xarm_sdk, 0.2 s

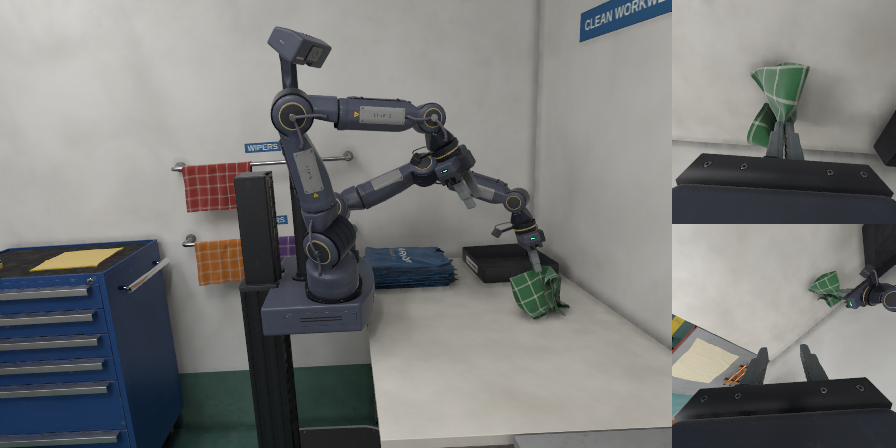R 420 -235 1220, 48 5 -87, 50 80 32, 45. L 691 29 938, 26 -13 -96, 13 99 -9, 3. Base. Camera 120 -1312 1420, -3 97 -22, 100 2 -7
right.set_servo_cartesian([419.7, -235.0, 1220.4, 159.9, 21.4, 140.5])
right.set_gripper_position(350)
left.set_servo_cartesian([691.2, 28.8, 937.8, -174.4, 15.9, 174.0])
left.set_gripper_position(21)
base.move(0.0, 0.0, 0.0)

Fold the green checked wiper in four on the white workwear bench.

left.set_servo_cartesian([694.0, 53.9, 921.9, -173.3, 16.2, 174.3])
left.set_gripper_position(2)
base.move(-0.2, 0.1, 0.0)
